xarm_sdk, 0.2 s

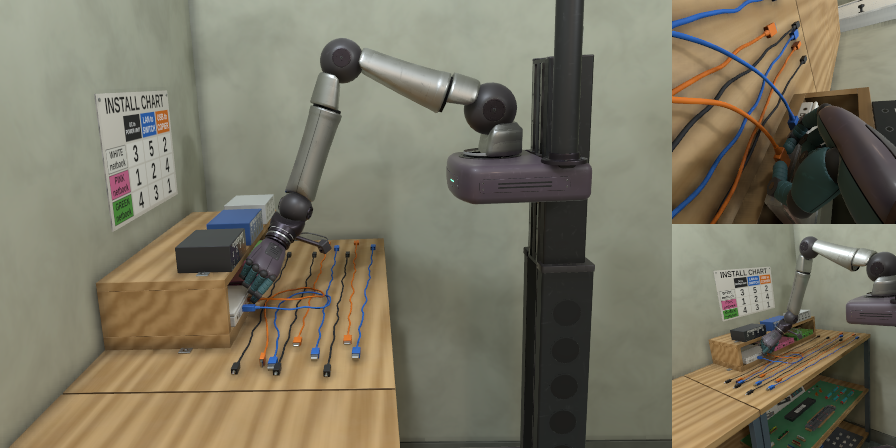R 606 151 37, 56 4 -83, -6 100 1, 4, tips 20 33 107, 18 60 108, 7 45 62, -10 43 56, -22 42 51. Base. Camera 341 1432 496, 5 -97 -22, -100 -4 -5
arm.set_servo_cartesian([605.6, 150.6, 36.8, 179.5, 34.0, -176.6])
arm.set_gripper_position(37)
arm.move_thumb(20.1, 33.2, 106.6)
arm.move_index(18.1, 59.6, 107.8)
arm.move_middle(6.6, 45.1, 62.5)
arm.move_ring(-10.0, 43.2, 56.0)
arm.move_little(-21.8, 41.7, 51.1)
base.move(0.0, 0.0, 0.0)

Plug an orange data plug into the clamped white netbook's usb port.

arm.set_servo_cartesian([603.0, 150.5, 41.6, 179.5, 33.9, -176.6])
arm.set_gripper_position(92)
arm.move_thumb(20.1, 28.2, 106.6)
arm.move_index(18.1, 64.6, 107.8)
arm.move_middle(6.6, 44.4, 63.1)
arm.move_ring(-10.0, 43.4, 55.6)
arm.move_little(-21.1, 40.9, 51.8)
base.move(0.2, 0.0, 0.0)
